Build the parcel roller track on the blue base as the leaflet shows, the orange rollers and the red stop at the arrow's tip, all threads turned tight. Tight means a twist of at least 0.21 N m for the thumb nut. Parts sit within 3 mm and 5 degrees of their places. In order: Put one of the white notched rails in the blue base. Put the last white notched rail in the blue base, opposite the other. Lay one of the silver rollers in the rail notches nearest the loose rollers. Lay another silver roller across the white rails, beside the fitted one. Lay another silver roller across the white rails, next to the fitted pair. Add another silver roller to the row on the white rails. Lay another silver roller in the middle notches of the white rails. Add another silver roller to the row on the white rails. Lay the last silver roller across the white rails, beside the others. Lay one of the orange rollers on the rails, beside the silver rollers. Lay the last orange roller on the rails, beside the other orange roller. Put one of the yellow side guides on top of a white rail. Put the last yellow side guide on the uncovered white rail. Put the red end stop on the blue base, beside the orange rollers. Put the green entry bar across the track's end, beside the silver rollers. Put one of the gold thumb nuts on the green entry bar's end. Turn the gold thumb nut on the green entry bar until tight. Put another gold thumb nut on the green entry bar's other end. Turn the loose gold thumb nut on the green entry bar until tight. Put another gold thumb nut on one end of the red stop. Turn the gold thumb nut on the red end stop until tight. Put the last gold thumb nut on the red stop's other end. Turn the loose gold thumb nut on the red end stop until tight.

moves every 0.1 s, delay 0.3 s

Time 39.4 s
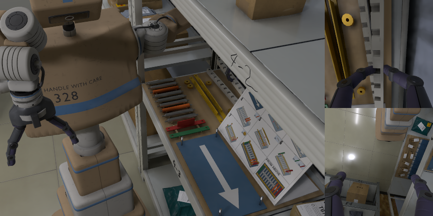C540 R435648387500600500587500549126t500426646i500574647e386584412 L584736588500600501595500531012t500515645i500486645e536640577

L442499482500505500500
L448500469500505500500e468485509
L456500458499504501500e489475499
L470499447e510479493
L484499440499500501500
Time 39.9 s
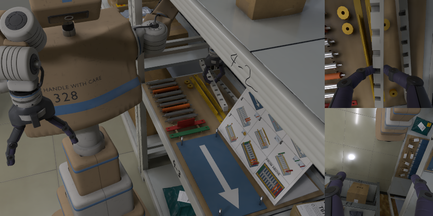C540 R435648387500600500587500549126t500426646i500574647e386584412 L556737580501600502598499522012t500515645i500486645e513634588

L497499438499498501500
L504499438499496501500
L509499438499496500500
L511498439499496500500e550518470
L513498438499496500500e550522463
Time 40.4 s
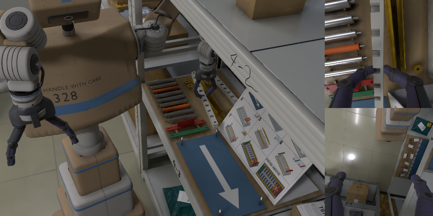C540 R435648387500600500587500549126t500426646i500574647e387584412 L549737553500600501597500522012t500515645i500486645e521630585

L513498440499496500500e546521458
L513498440500497500500e543521454
L514498440500497500500
L515499440500497500500
L516499441499497500500
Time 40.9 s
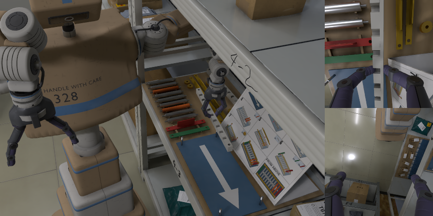C540 R435648387500600500587500549126t500426646i500574647e386584412 L557737517500600501596500529012t500515645i500486645e552641563

L517499442
L517499446t500477488i500534479
L516498453500500499500e511506450
L514498461e507501457
L512498468e504498465
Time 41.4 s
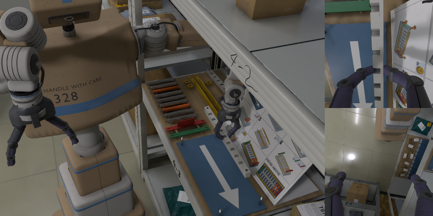C540 R435648387500600500587500549126t500426646i500574647e386584412 L567738487499600500594501533012t500515645i500486645e565650535

L508499476e502497472
L506498484e501497480
L503498491e501498486
hold
L499497500
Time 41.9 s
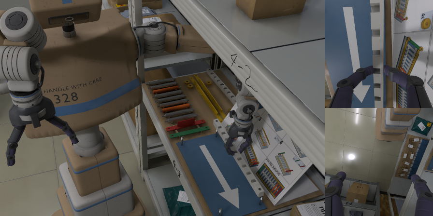C540 R435648387500600500587500549126t500426646i500574647e386584412 L573738471499600501594501533012t500515645i500486645e567649519

hold
hold
hold
hold
L499498501
L499498502
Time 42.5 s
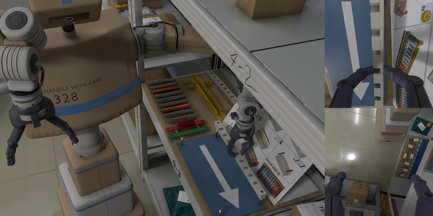C540 R435648387500600500587500549126t500426646i500574647e386584413 L574738470500600500594500533012t500515645i500486645e567649518

hold
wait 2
L500496501500498500500
L501495501499497500500
hold
hold
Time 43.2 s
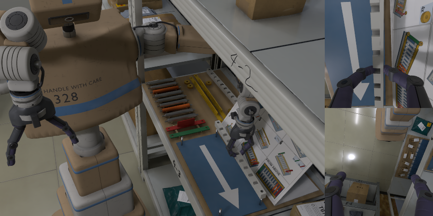C540 R435648387500600500587500549126t500426646i500574647e386584413 L574738470500600500594500533012t500515645i500486645e567649518

hold
hold
L499499501
hold
L499500500
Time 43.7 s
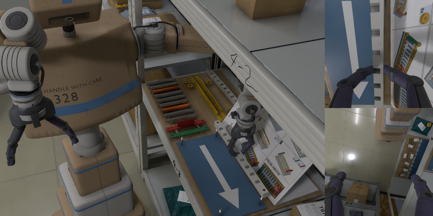C540 R435648387500600500587500549126t500426646i500574647e386584413 L575738470499600499593501536012t500515645i500486645e567649519

L499501500
L499502500
L498502500
L498503500
L498504501
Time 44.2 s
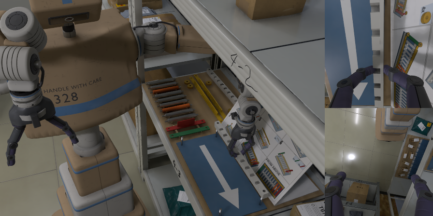C540 R435648387500600500587500549126t500426646i500574647e386584413 L575739470499600500593501536012t500515645i500486645e567649519

L499497501
L499497501
hold
hold
hold
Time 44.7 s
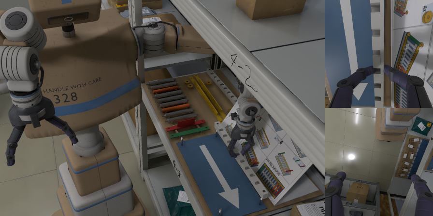C540 R436648387500600500587500549126t500426646i500574647e386584413 L575739470499600499593501536012t500515645i500486644e567649519

hold
L498495501
L498492501
L499492500
hold
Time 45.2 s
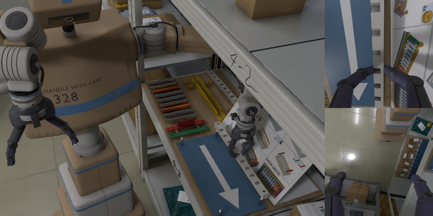C540 R435648387500600500587500549126t500426646i500574647e386584413 L575739470499600500593501536012t500515645i500486645e567649519

hold
hold
L498498500
L497499500
L497500500
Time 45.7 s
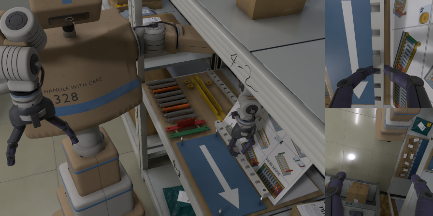C540 R435648387500600500587500549126t500426646i500574647e386584413 L575738470499600499593501536012t500515645i500486645e567649519

L497501500
L498501500
L499502500
L499503501
L498503501
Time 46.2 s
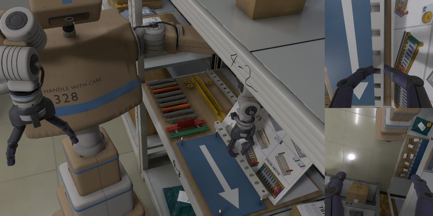C540 R435648387500600500587500549126t500426646i500574647e386584413 L574739470499600500593501536012t500515645i500486645e567649519

L498503501
L499503500
L499503500
L499503500
L498503501
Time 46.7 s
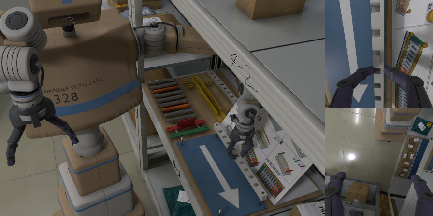C540 R435648387500600500587500549126t500426646i500574647e386584413 L574742470499600500593501536012t500515645i500486645e567650518

L498503501
L498503501
L499503500
L499503500
L499503501
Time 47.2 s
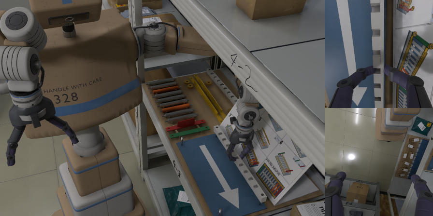C540 R435648387500600500587500549126t500426646i500574647e386584413 L574744470499600500593501536012t500515645i500486645e567651518

L498503501
L498503500
L499503500
L498503500
L498503501
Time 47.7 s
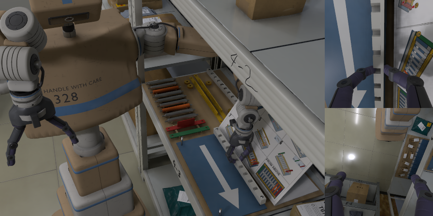C540 R435648387500600500587500549126t500426646i500574647e386584413 L574747470499600500593501536012t500515645i500487644e567653517

L498503501
L498503501
L499503500
L498502500
hold
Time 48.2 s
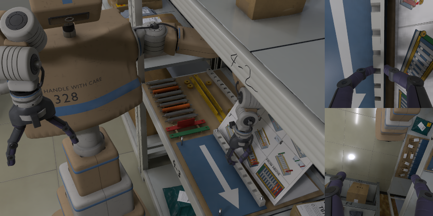C540 R435648387500600500587500549126t500426646i500574647e386584413 L574750470500600500593501536012t500515645i500487644e566654516

L498499501
Lt500476488i500533481
hold
L499498500
hold
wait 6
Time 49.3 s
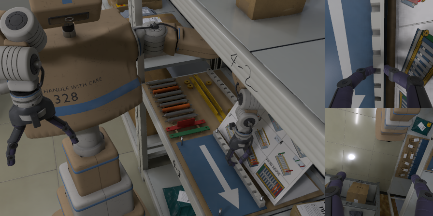C540 R435648387500600500587500549126t500426646i500574647e386584413 L575751470499600499593501536012t500515645i500486645e566655516

Lt500482492i500525488
Lt500495498i500508497
Lt500501500i500499500
Lt500503500i500497500
Lt500504500i500496500
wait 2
Lt500502500i500497501
L498496502t500502500i500496501
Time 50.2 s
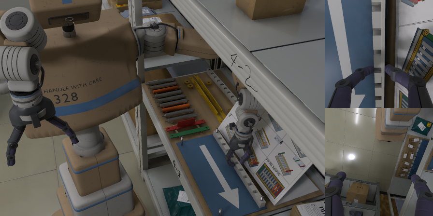C540 R435648387500600500587500549126t500426646i500574647e386584413 L575751470499600499593501536021t500520646i500482645e566655516

L498489502t500502500
L498482503
L496476509500495500500i500498501
L494475518500488500500
L492482531500478500500
L489491541500469500500
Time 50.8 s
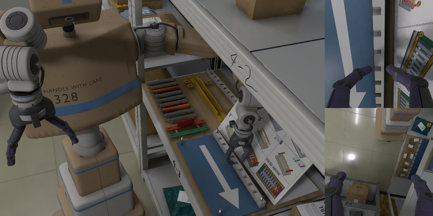C540 R435648387500600500587500549126t500426646i500574647e386584413 L574746471500600499593501536028t500523646i500478646e567652519

L487496547501465501500
L487498548501465501500
L487499549500464501500
L487499548500464500500
L488498548500465500500
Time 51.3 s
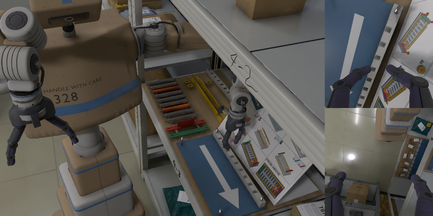C540 R435648387500600500587500549126t500426646i500574647e386584413 L569740489500600499566500575029t500523646i500477647e564649540

L490498548500465501500
L493499548500465501500e476492537
L494499549501465501500e473493536
L497498547500466500500e471493533
L499498548500465500500e470492530
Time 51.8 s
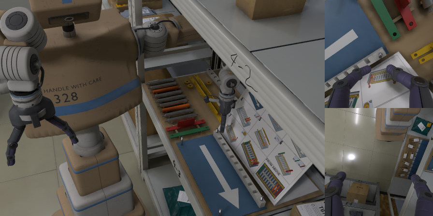C540 R435648387500600500587500549126t500426646i500574647e386584413 L564740515500600499506501600029t500523646i500477647e552643563

L502499547500465500500e472493525
L505499548501464500500e474494521
L508498546500465500500e477496516
L509498548500465500500e480497513
L512498547500465500500e484500510
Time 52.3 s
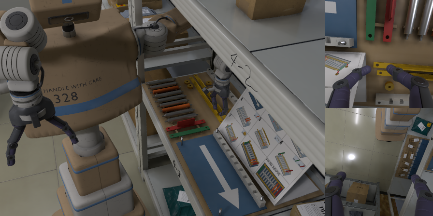C540 R435648387500600500587500549126t500426646i500574647e386584412 L564740540500600500444500583029t500523646i500477647e536640577

L514499547501465500500e491503506
L515499546501465500500
L516498546501465499500
L516499545501466499500
L514498540500468500500
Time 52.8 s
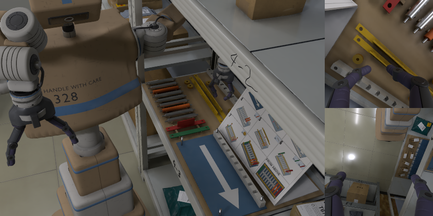C540 R435648387500600500587500549126t500426646i500574647e386584412 L570740565499600500406499533029t500523646i500477647e529640582

L511498531500472500500
L508499524501477499500
L506500519501484499500
L504500516501490500500
L504500511501495500500
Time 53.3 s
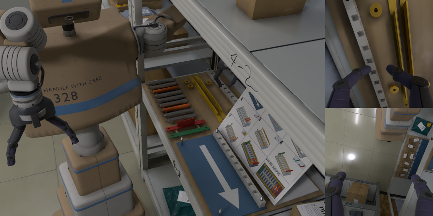C540 R435648387500600500587500549126t500426646i500574647e386584412 L577740585499600499403499476029t500523646i500477647e531643581

L502500508
hold
L499499502
hold
hold
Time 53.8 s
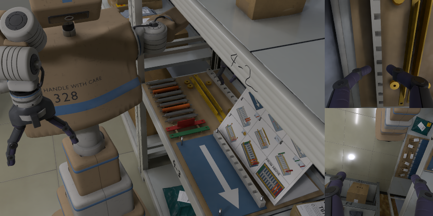C540 R435648387500600500587500549126t500426646i500574647e386584412 L580741592499600500407499463029t500523646i500477647e534644579

hold
hold
L498499499
hold
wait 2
L498502500
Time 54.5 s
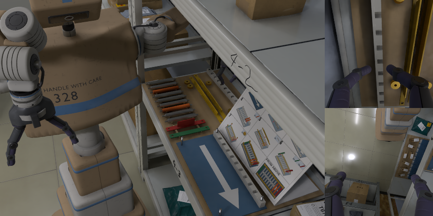C540 R435648387500600500587500549126t500426646i500574647e386584412 L580742592499600500407499463029t500523646i500477647e534644579

L498508500
L499515500500500499500
L499520500
L499519501
L499515500
L499509500
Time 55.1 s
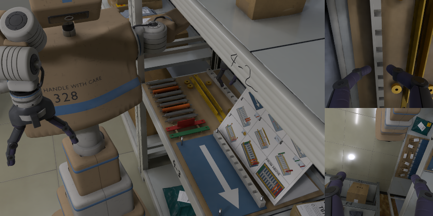C540 R435648387500600500587500549126t500426646i500574647e386584412 L580748592500600500407500463029t500523646i500477647e535648578

L498504500
L498501500
hold
hold
hold
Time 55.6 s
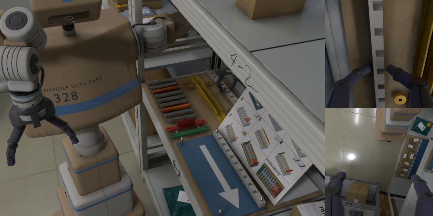C540 R435648387500600500587500549126t500426646i500574647e386584412 L580753592500600500407500463029t500523646i500477647e536652577

Le499506500
L499498501e496514500
Le495519499
Le496519498
Le497518497
Le498518496
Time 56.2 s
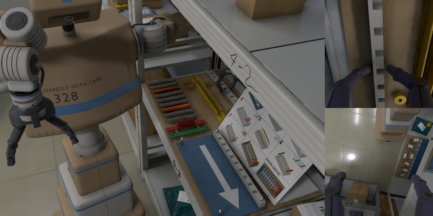C540 R435648387500600500587500549126t500426646i500574647e386584412 L580753592500600500407500463029t500523646i500477647e535657578

L498498499
Le500508497
hold
hold
hold
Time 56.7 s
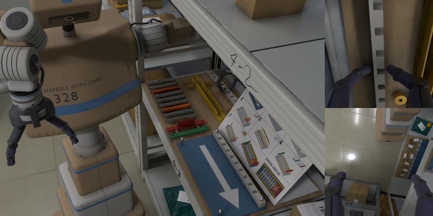C540 R435648387500600500587500549126t500426646i500574647e386584412 L580753592500600500407500464029t500523646i500477647e533664577

Lt500496501i500505500
hold
Lt500495500i500506500
Lt500494500i500506500
Lt500494500i500506500
Lt500499500i500502500
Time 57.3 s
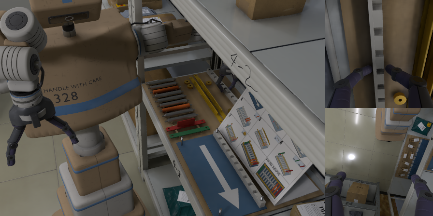C540 R435648387500600500587500549126t500426646i500574647e386584412 L580753592500600500407500463022t500520646i500481647e533664577

Lt500495497i500508496
Lt500490495i500516493
Lt500486494i500520491
hold
hold
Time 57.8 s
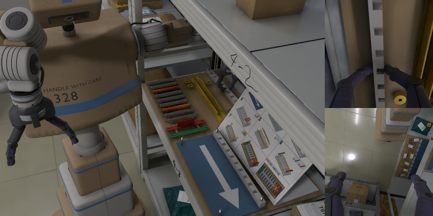C540 R435648387500600500587500549126t500426646i500574647e386584412 L580753592500600500407500463015t500516646i500484647e533664577

hold
L499495500
L499490500
L498482500e498486505
L497471500e497476509
L491465496e489472513
L478466490499501500500e475473518
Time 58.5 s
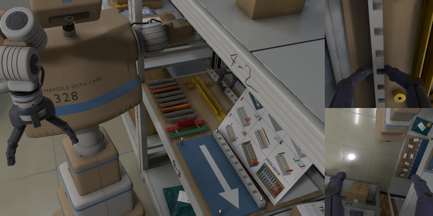C540 R435648387500600500587500549126t500426646i500574647e386584412 L580750592500600500407500463015t500516646i500484646e532662578

L467475487499502500500e467475519
L465486486499502500500e469479515
L468495487499502500500e475483511
L475499490e483485506
L483499493e490489503
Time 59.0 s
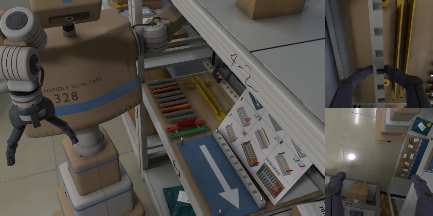C540 R435648387500600500587500549126t500426646i500574647e386584412 L569737587501600500406501465015t500515646i500484646e519648587

L491499496e496496501
L497498499e500499500
hold
hold
hold
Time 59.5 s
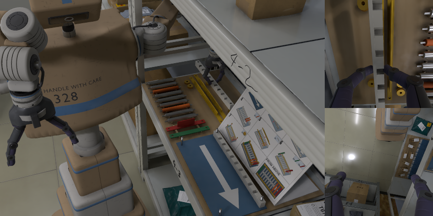C540 R435648387500600500587500549126t500426646i500574647e387584413 L562737583500600500406500466015t500515646i500484646e514644588

hold
B505496508
B513488524
B523480541
B531474554
B537470564
